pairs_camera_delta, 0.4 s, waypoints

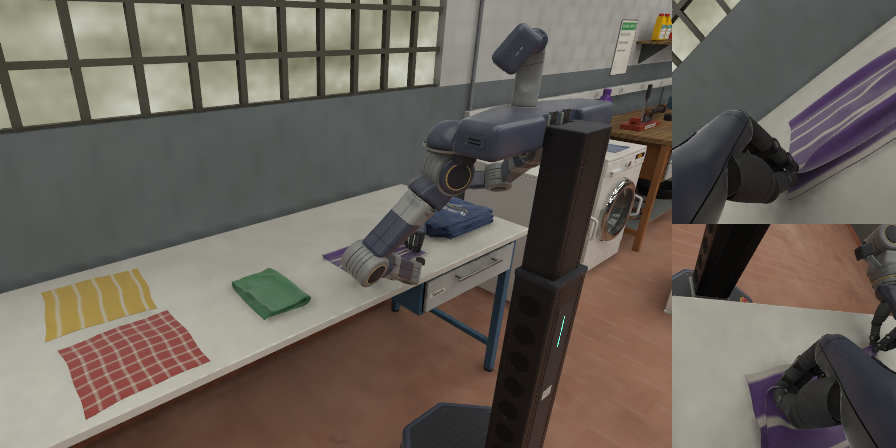R 318 93 1778, -4 90 43, -11 43 -90, 0, tips 16 48 121, 16 59 126, 3 55 124, -13 51 121, -28 53 109. L 103 171 1586, -36 57 74, 51 78 -36, 0, tips 14 -41 125, 21 -51 126, 4 -49 124, -12 -47 122, -28 -49 109. Base. Camera 1611, 0 -92 -40

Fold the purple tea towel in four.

R: position x=+3 y=+0 z=+1 rotation rx=+0.1 ry=+0.2 rz=-0.1 thumb thumb_x=+4 thumb_y=+23 thumb_z=-14 index index_x=+3 index_y=-22 index_z=-9 middle middle_x=+1 middle_y=-7 middle_z=-4 ring ring_x=+0 ring_y=+1 ring_z=+0 | L: position x=-1 y=+1 z=+0 rotation rx=-0.1 ry=+0.0 rz=+0.0 thumb thumb_x=+5 thumb_y=-37 thumb_z=-20 index index_x=-2 index_y=+22 index_z=-11 middle middle_x=+1 middle_y=+8 middle_z=-4 little little_x=+0 little_y=-1 little_z=+0 | base forward=+0 left=+0 turn_left=+0.0
